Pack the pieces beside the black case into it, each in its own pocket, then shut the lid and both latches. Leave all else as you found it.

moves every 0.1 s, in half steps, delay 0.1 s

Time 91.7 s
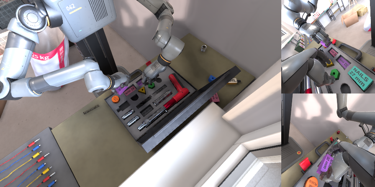C563 R467669352499600501567500575059t517508623i527584625m506584624r486542556e365623321 L505672362499600500582501558041t516482623i526425625m506424625r487460567e523642459

R599500573499520498500 L571500556502438499500e484498596
R584504562499516498500 L571500556502438499500e477496590
R566514547499514498500 L571500556499438498500e472496584
R541528529499510498500 L571500556499440498500e468498577
R520538514 L571500556500440500500
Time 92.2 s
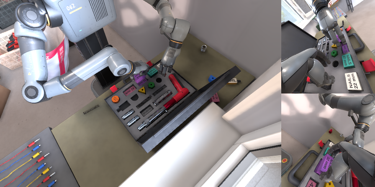C563 R487671367500600501577500564059t517508623i527584625m506584624r486542556e385633323 L525672377499600500535500594041t516482623i526425625m506424625r487460567e516641483

R506536504 L571500556502438499500
R500524500 L570500554502438499500
R497512499 L571502556500438500500
R499506498 L571502556500440500500
L571500556502440499500
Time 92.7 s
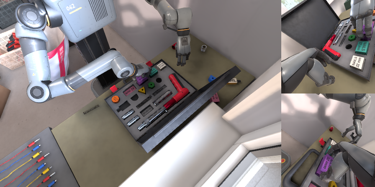C563 R488677368500600500577500564059t517508623i527584625m506584624r486542556e385635325 L545672393499600500477500597041t516482623i526425625m506424625r487460567e506641496

R500500500 L571500556502438499500e467516509
L571500556502436499500
L570502554502438499500
L573502555502438499500
L573502555502438499500
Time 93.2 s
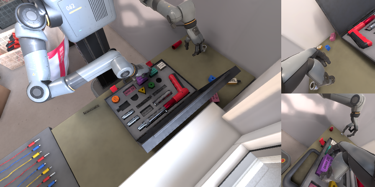C563 R488677368500600500577500564059t517508623i527584625m506584624r486542556e385635325 L565672408499600500427499568041t516482623i526425625m506424625r487460567e499645497

L572500553500438500500
L570500552500440500500
L565502550502444499500
L557502542502450499500
L541506529502464499500
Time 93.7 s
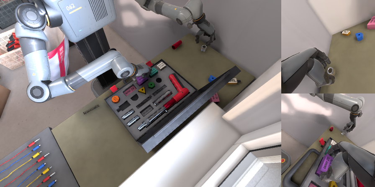C563 R488677368500600500577500564059t517508623i527584625m506584624r486542556e385635325 L583672423499600500402499519041t516482623i526425625m506424625r487460567e500649491

L524510517500478500500
L509508507500490500500
L503504501
hold
hold
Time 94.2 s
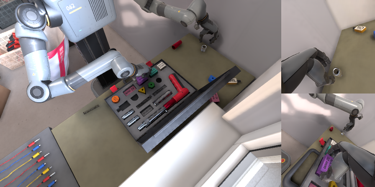C563 R488677368500600500577500564059t517508623i527584625m506584624r486542556e385635325 L587673425499600500400499509041t516482623i526425625m506424625r487460567e501650489

hold
L498500501
R500500500 L500502500
R500504500500502500500 L500512494
R499510498 L499524486
R499514498 L499532487
R499516498 L499536492t500497500i500502500m500503500
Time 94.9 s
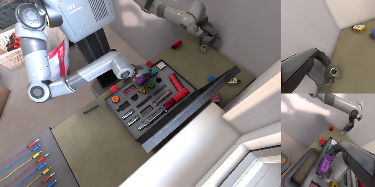C563 R488679367500600501577500563059t517508623i527584625m506584624r486542556e385636325 L587678423499600500400499510041t516482623i526425625m506424625r487460567e501651488

R500516500 L499532496t500495500i500505500m500505500
R498514501 L500526500m500505500
R498508501 L500516500t500496500i500505500m500505500
R500502500 L500508500t500496500i500505500m500505500
L500504500t500496500i500504500m500505500
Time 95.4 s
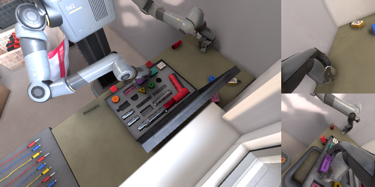C563 R488682367500600501577499563059t517508623i527584625m506584624r486542556e384637326 L586684422499600500400499510028t517476624i525432625m506432625r487460567e499652487

L500504500t500496500i500505500m500505500
Lt500501500i500499500m500505500
L500504500t501497499i500501499m500501499
Lt501491498i500504499m500502499r500500498
Lt501486497i500506499m500503498r500500497
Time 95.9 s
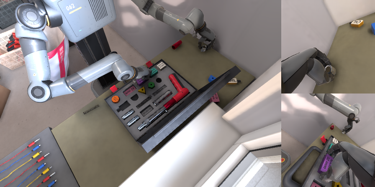C563 R488682367500600501577499563059t517508623i527584625m506584624r486542556e384637326 L587685422499600500400499509024t517474623i525433624m506436624r487460566e499652487

Lr500500497
Li499508498m500505498r500500497
Rt501512500i500494500m500495500 L500498500t502488497r500500497
Rt500504500i500498500m500498500 L500486500m500506498r500500497
Rt500499500i500501500m500501500 L500468500t502487497r500500497
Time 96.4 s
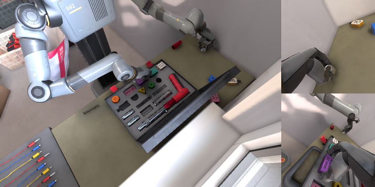C563 R488682367500600501577499563060t516508624i527584625m506584625r486542556e384637326 L586684422499600500400499510022t516473623i525433625m506436624r487460561e499652487

R500498500t500499500m500502500 L493444494500506500500e518486508
Rt500499500i500502500m500503500 L485428484500516500500i499509498r500499497
R501492502t500498500i500503500m500503500 L465438466502532499500
R501486502t500496500i500505500m500506500r500499502 L446460444500550500500
R500480500r500499505 L428482425501564502500r500499499
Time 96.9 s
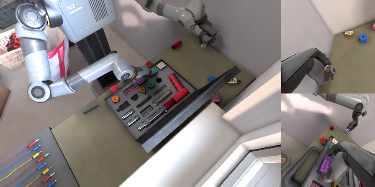C563 R488680368500600501577499563067t516504624i527588625m506588625r487542557e385636326 L579669415499600501406499533022t516473623i525434625m506436624r487459557e502648490

R497474497t501504500i500497500m500496500r500498510 L415494413500570500500
R486464491500492500500t501511500i499490500m500489500 L410500406500570500500
R469458482500482500500t500512500i499489500m500488500 L411500404500566500500
R444472466500466500500t500511500i499489500m500488500 L410500402498560501500
R424490452500454500500t500510500i499489500m500489500 L411500404499554503500
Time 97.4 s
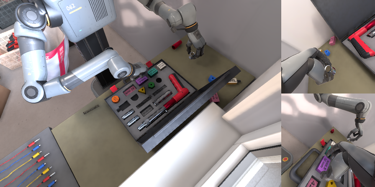C563 R481672363500600500568500574046t517515624i526578625m506577625r487540567e380630322 L556669390500600501442499582022t516473623i525434625m506436624r487458557e507647487

R410498445501446502500t500509500i499495500m500495500 L412498401499550503500
R404500441501440502500t500502500i500495500m500497500 L414500400498544501500
R401500440501438502500t500503500 L416500400498538501500
R400500440501440502500m500497499 L415500398498534501500
R399500438501440502500t500507499i500496499m500495499r500500498 L419500396498528501500
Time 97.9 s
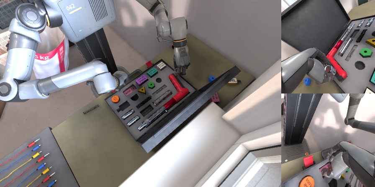C563 R456671348501600500520500598030t517523624i526570625m506570625r487540567e365619319 L532669363500600501479499598022t516473623i525434625m506436624r487458557e515648470

R399502438499438503500t500501500i500499500m500499500r500501500 L420500394499522503500
R400502440499438503500i500501500m500502500r500500501 L426498392501516502500
R402504441501440502500r500500501 L441498403500512500500
R408510446501444502500m500501500 L488498464
R419518452499452503500 L529500536
